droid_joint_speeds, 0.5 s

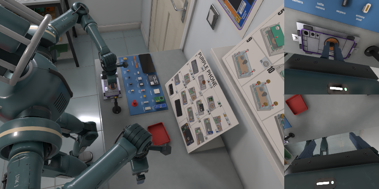R joints -13 124 21 119 -58 78 -144, 358 -320 282, 0 0 -100, 0 -100 0, 110. L joints 77 58 -105 125 -111 74 -109, 336 216 24, 0 1 -100, -1 -100 -1, 14. Torso joints 393. Base. Camera 302 -531 1004, 16 55 -82, 97 -22 4

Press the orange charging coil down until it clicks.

[-0.01, 0.01, 0.01, -0.01, 0.01, 0.00, 0.00, 0.00, 0.00, -0.02, -0.07, -0.04, -0.03, -0.06, 0.00, 0.87, -0.002, 0.000, 0.000, 0.000]
